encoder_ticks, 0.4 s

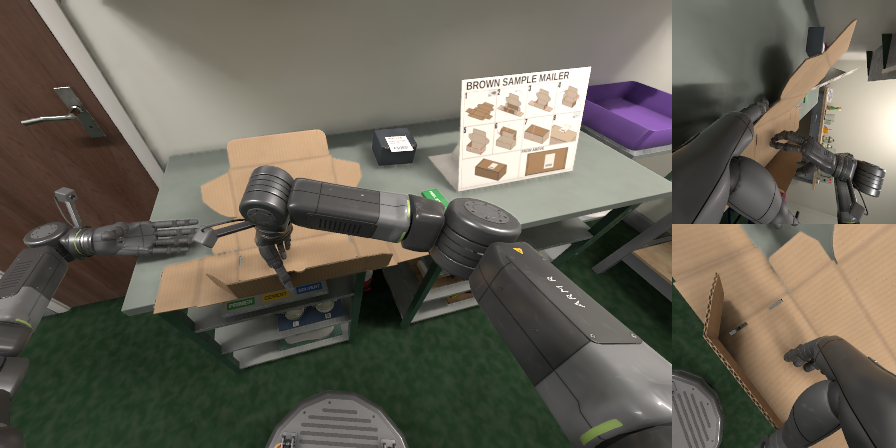R joints 78 -4 -81 86 64 -91 52, 372 141 882, -34 -24 -91, 74 53 -42, 96, tips 15 -11 123, 21 104 125, 4 107 125, -13 107 121, -28 104 102. L joints 26 54 -11 55 140 -103 36, 411 397 954, -30 -87 39, -66 48 57, 96, tips 17 30 115, 27 -144 97, 5 -156 100, -18 -147 95, -38 -123 85. Torso joints 269. Base. Head 3 45. Camera 99 6 1357, 66 4 -75, 6 -100 0
2935,2000,1122,3028,2778,1014,2636,96,15,-11,123,21,104,125,4,107,125,-13,107,121,-28,104,102,2347,2661,1927,2670,3645,877,2461,96,17,30,115,27,-144,97,5,-156,100,-18,-147,95,-38,-123,85,269,0,0,2048,2084,2563

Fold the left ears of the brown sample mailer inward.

2925,1995,1116,3003,2789,1015,2621,96,15,-8,124,21,106,124,6,125,121,-13,106,121,-28,104,102,2370,2595,1904,2738,3632,984,2565,96,17,31,114,27,-146,93,5,-157,98,-18,-147,95,-38,-123,85,269,0,0,2048,2084,2563
